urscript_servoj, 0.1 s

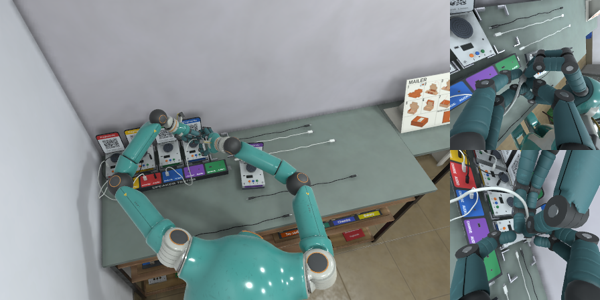R joints 105 15 -62 68 -118 46 -118, 596 271 243, 45 70 -55, 76 2 65, 25, tips 0 -21 130, 12 20 131, -12 20 130. L joints 83 78 -43 80 -64 78 -68, 586 278 262, 24 -58 -78, -10 -81 57, 0, tips 0 9 144, 12 -12 147, -12 3 143. Torso joints 439. Base. Camera -272 3 1388, 59 10 -80, 16 -99 -1
servoj([1.8329, 0.2542, -1.0784, 1.1874, -2.0646, 0.7942, -2.0558]) # right
rq_move(205) # right
set_thumb([0.000, -0.021, 0.130]) # right
set_index([0.012, 0.020, 0.131]) # right
set_middle([-0.012, 0.020, 0.130]) # right
servoj([1.4495, 1.3556, -0.7575, 1.4047, -1.1111, 1.3659, -1.1833]) # left
rq_move(255) # left
set_thumb([0.000, 0.009, 0.144]) # left
set_index([0.012, -0.012, 0.147]) # left
set_middle([-0.012, 0.003, 0.143]) # left
set_torso([0.439])
set_base([0.000, 0.000, 0.0000])

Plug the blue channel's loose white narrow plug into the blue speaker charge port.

servoj([1.8229, 0.2738, -1.0788, 1.2121, -2.0667, 0.7955, -2.0522]) # right
set_index([0.012, 0.021, 0.131]) # right
set_middle([-0.012, 0.020, 0.131]) # right
servoj([1.4537, 1.3601, -0.7665, 1.4091, -1.1070, 1.3586, -1.0950]) # left
set_thumb([0.000, -0.003, 0.138]) # left
set_index([0.012, 0.002, 0.142]) # left
set_middle([-0.012, 0.007, 0.141]) # left
set_base([0.000, 0.000, -0.0005])
